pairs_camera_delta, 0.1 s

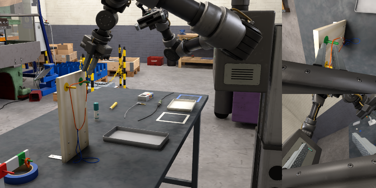R 40 -313 1354, -1 35 -94, -92 37 14, 110. L -203 -91 1181, -40 84 36, 77 52 -37, 16. Camera 529, 0 -97 -25

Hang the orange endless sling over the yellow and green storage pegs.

R: position x=+1 y=+0 z=+0 | L: position x=+14 y=-15 z=-12 rotation rx=+1.5 ry=-2.8 rz=-1.2
